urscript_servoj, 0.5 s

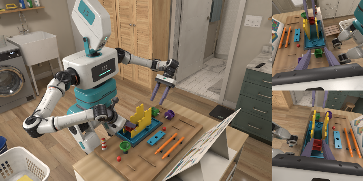R joints 60 62 -58 113 -72 64 -41, 438 -129 110, 9 70 -71, 99 -13 0, 35. L joints 56 46 -42 100 -78 90 -49, 450 127 127, -7 -64 -77, -99 11 0, 58. Torso joints 324. Camera 987 -792 832, -52 69 -51, 81 59 -3
servoj([1.0489, 1.0900, -1.0185, 1.9658, -1.2632, 1.1107, -0.7216]) # right
rq_move(185) # right
servoj([0.9795, 0.7995, -0.7247, 1.7483, -1.3617, 1.5723, -0.8570]) # left
rq_move(140) # left
set_torso([0.324])

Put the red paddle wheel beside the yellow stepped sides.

servoj([1.0473, 1.0912, -1.0163, 1.9617, -1.2546, 1.1129, -0.7258]) # right
rq_move(159) # right
servoj([0.9612, 0.7905, -0.7272, 1.7529, -1.3817, 1.5631, -0.8632]) # left
set_torso([0.323])
